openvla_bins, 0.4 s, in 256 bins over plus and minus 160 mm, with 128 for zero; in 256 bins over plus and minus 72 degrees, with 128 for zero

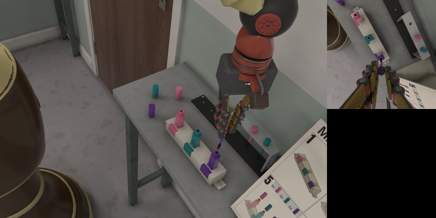R 136 34 675, -6 65 76, 99 -3 11, 14. Base. Camera 729, 7 -65 -76

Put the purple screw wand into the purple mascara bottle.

127 138 139 128 128 128 19 128 128 128
